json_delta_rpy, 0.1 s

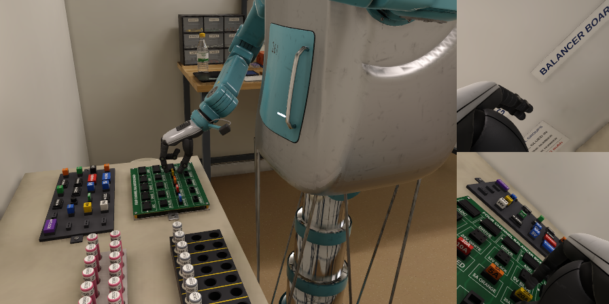R 306 -267 40, 16 0 -99, 99 -4 16, 9, tips 15 30 125, 15 65 125, 6 43 71. L 517 -36 506, 0 0 -100, -100 0 0, 96, tips 15 12 123, 21 -106 124, 4 -106 125. Base. Camera 397 654 476, -23 -89 -39, -97 25 0

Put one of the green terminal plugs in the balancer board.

{"right": {"position": {"x": -0.1, "y": -0.1, "z": 2.9}}}
